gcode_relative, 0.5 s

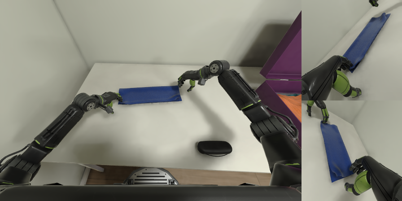R 584 -205 91, 4 3 -100, 67 74 5, 41, tips 15 19 124, 21 74 125, 4 75 125, -13 75 121, -27 77 109. L 495 208 24, 11 -7 -99, -90 41 -13, 74, tips 15 -2 125, 21 -91 126, 4 -90 125, -13 -92 121, -28 -92 108. Base. Head 0 52. Camera 98 0 585, 62 0 -79, 0 -100 0

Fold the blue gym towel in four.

T1 G91 G1 X0.0 Y0.0 Z0.0 A0.0 B0.0 C0.0 S40.5
T2 G91 G1 X4.1 Y0.0 Z11.2 A-0.5 B-1.1 C0.0 S75.0
T2 M100 (middle) -1.1 -1.6 0.9
